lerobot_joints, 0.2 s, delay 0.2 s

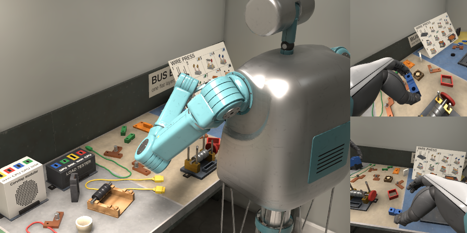R joints -21 54 11 128 68 -50 32, 362 -269 182, 0 58 -82, 100 1 0, 76, tips 15 1 124, 24 92 125, 7 93 126. L joints 37 23 -46 123 24 -88 66, 436 38 217, 0 -38 -93, -100 1 0, 54, tips 14 -12 124, 24 -81 125, 7 -81 125. Torso joints 431. Base. Camera -818 1056 1002, 71 -55 -44, -60 -80 1
{"right_j1.pos": -20.6, "right_j2.pos": 54.3, "right_j3.pos": 10.9, "right_j4.pos": 127.7, "right_j5.pos": 67.7, "right_j6.pos": -49.8, "right_j7.pos": 32.0, "right_grip.pos": 80, "right_thumb_x.pos": 15.0, "right_thumb_y.pos": 0.9, "right_thumb_z.pos": 124.3, "right_index_x.pos": 23.6, "right_index_y.pos": 92.2, "right_index_z.pos": 125.1, "right_middle_x.pos": 6.9, "right_middle_y.pos": 92.5, "right_middle_z.pos": 125.7, "left_j1.pos": 37.0, "left_j2.pos": 23.3, "left_j3.pos": -45.9, "left_j4.pos": 123.0, "left_j5.pos": 23.6, "left_j6.pos": -87.9, "left_j7.pos": 66.1, "left_grip.pos": 56, "left_thumb_x.pos": 14.5, "left_thumb_y.pos": -12.2, "left_thumb_z.pos": 124.4, "left_index_x.pos": 23.8, "left_index_y.pos": -81.2, "left_index_z.pos": 125.2, "left_middle_x.pos": 6.7, "left_middle_y.pos": -81.4, "left_middle_z.pos": 125.0, "t1.pos": 430.8, "forward.pos": 0.0, "left.pos": 0.0, "turn_left.pos": 0.0}

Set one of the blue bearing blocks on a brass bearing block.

{"right_j1.pos": -20.6, "right_j2.pos": 54.3, "right_j3.pos": 11.0, "right_j4.pos": 127.6, "right_j5.pos": 67.8, "right_j6.pos": -49.7, "right_j7.pos": 31.9, "right_grip.pos": 80, "right_thumb_x.pos": 14.8, "right_thumb_y.pos": 0.5, "right_thumb_z.pos": 124.1, "right_index_x.pos": 23.6, "right_index_y.pos": 92.8, "right_index_z.pos": 125.4, "right_middle_x.pos": 6.9, "right_middle_y.pos": 92.5, "right_middle_z.pos": 125.8, "left_j1.pos": 37.1, "left_j2.pos": 23.2, "left_j3.pos": -46.0, "left_j4.pos": 122.9, "left_j5.pos": 23.5, "left_j6.pos": -88.0, "left_j7.pos": 66.1, "left_grip.pos": 41, "left_thumb_x.pos": 16.2, "left_thumb_y.pos": -39.2, "left_thumb_z.pos": 119.4, "left_index_x.pos": 22.6, "left_index_y.pos": -66.7, "left_index_z.pos": 123.3, "left_middle_x.pos": 6.2, "left_middle_y.pos": -67.9, "left_middle_z.pos": 122.2, "t1.pos": 430.8, "forward.pos": -41.1, "left.pos": -19.5, "turn_left.pos": 10.9}
